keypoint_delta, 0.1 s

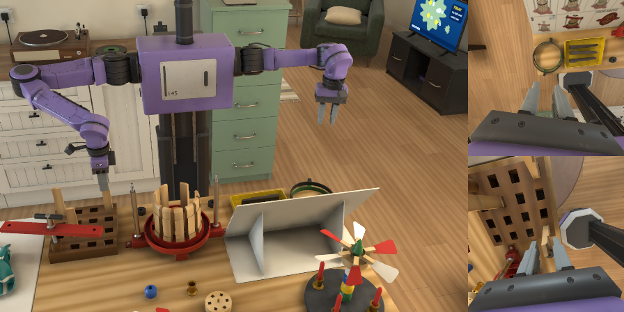R -394 875 1122, 0 100 0, -22 0 97, 29. L 327 686 1252, -1 100 0, -100 -1 4, 28. Base. Camera 1019, 2 56 83, 100 -3 0

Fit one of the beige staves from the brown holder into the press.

R500500500495500522505500478 L500500500
